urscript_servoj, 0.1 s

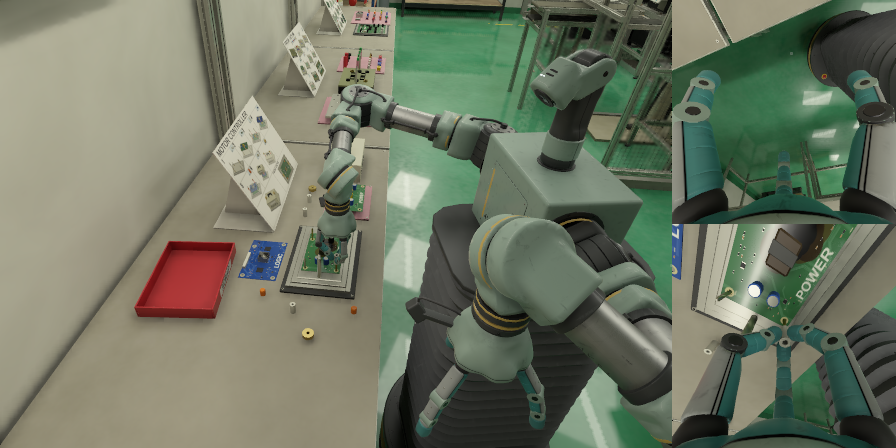R joints 98 34 -105 116 -116 92 64, 434 -133 82, 0 0 -100, -98 19 0, 8, tips 0 -11 146, 11 6 146, -11 6 146. L joints 148 77 -113 122 -119 147 -101, 299 397 311, 0 0 -100, 0 -100 0, 142, tips 0 82 147, 71 -41 147, -71 -41 147. Torso joints 358. Base. Camera 504 694 823, -7 -79 -61, -100 7 1
servoj([1.7159, 0.5954, -1.8394, 2.0275, -2.0315, 1.6133, 1.1253]) # right
rq_move(241) # right
set_thumb([0.000, -0.011, 0.146]) # right
set_index([0.011, 0.006, 0.146]) # right
set_middle([-0.011, 0.006, 0.146]) # right
servoj([2.5915, 1.3416, -1.9653, 2.1237, -2.0836, 2.5638, -1.7639]) # left
rq_move(0) # left
set_thumb([0.000, 0.082, 0.147]) # left
set_index([0.071, -0.041, 0.147]) # left
set_middle([-0.071, -0.041, 0.147]) # left
set_torso([0.358])
set_base([0.000, 0.000, 0.0000])

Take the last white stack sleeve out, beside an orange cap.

servoj([1.8155, 0.5778, -1.7982, 2.0152, -1.9386, 1.6800, 1.0854]) # right
rq_move(255) # right
set_thumb([0.000, -0.002, 0.142]) # right
set_index([0.000, -0.001, 0.140]) # right
set_middle([0.000, 0.000, 0.140]) # right
servoj([2.5937, 1.3410, -1.9663, 2.1217, -2.0847, 2.5662, -1.7670]) # left
set_base([0.000, 0.000, -0.0002])
